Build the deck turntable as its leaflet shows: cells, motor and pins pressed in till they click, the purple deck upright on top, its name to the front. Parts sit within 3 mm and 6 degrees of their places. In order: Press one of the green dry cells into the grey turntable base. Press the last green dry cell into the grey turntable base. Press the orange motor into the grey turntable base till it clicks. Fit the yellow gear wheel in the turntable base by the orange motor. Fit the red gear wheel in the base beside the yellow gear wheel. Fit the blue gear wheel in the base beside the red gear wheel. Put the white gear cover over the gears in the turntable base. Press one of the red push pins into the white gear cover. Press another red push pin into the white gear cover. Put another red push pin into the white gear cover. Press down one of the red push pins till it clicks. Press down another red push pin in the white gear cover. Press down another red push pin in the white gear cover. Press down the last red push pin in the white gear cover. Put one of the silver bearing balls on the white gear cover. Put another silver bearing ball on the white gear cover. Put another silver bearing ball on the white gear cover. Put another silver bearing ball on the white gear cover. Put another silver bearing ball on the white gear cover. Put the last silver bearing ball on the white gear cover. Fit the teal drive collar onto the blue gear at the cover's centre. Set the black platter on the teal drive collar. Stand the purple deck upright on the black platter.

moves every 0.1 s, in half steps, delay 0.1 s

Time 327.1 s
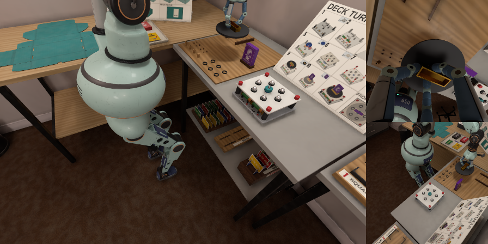C550 R555579460501600498544498410028t500477644i517510646m481511646e497460431

R525478403496500499500
R528484400
R525490401496500499500t500512495i470488481
R525492401496500499500
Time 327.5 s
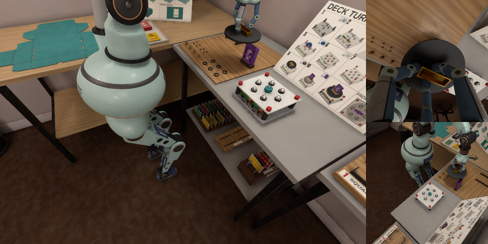C550 R561575439501600498544497410028t500477644i517510646m481511646e495457422

R526496399496500499500
R528502400496500499500
R527506402
R526510399496500499500
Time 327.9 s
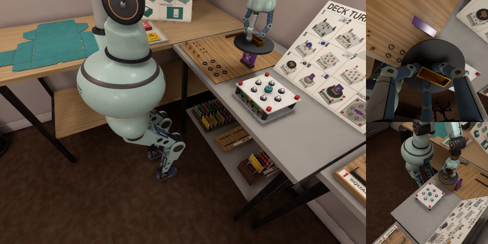C550 R566575417501600496544496410028t500477644i517510646m481511646e497457416

R525516403
R525520403497500497500t500511496i469489481m529490483
R524528405
R522534413496500499500
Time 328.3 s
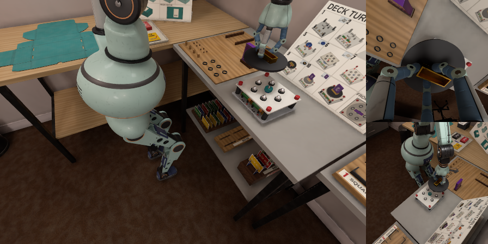C550 R571578395502600495544495410028t500477645i517510646m481511646e503460410

R520540431
R514542450
R507538471497500497500
R503528488
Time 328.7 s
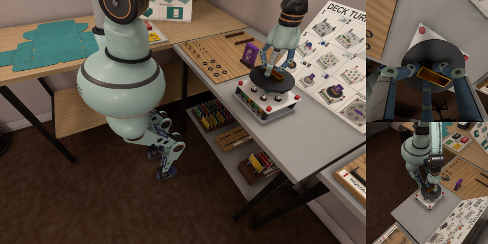C550 R575587381502600494544494410028t500476645i517510646m481511646e511465403

R501516496t500511496i469490481m529491483
hold
hold
hold
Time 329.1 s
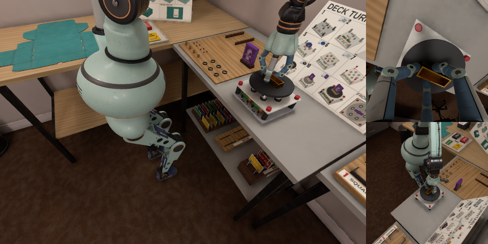C550 R575591380503600493544493410028t500477645i517510646m481511646e514467402

R498504500502500500500t500510496m529492484
R499510498504498501500
R500512498504498501500
R500512500
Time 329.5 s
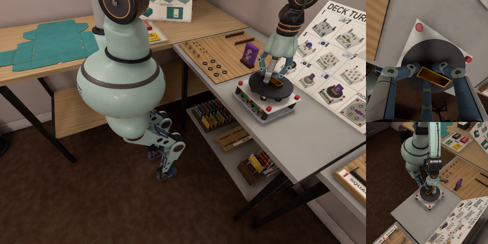C550 R575592380502600495545495411028t500477645i517510646m481511646e515468402

R498512500
R498508500
Rt499509496i469491480m530492483
R500500500
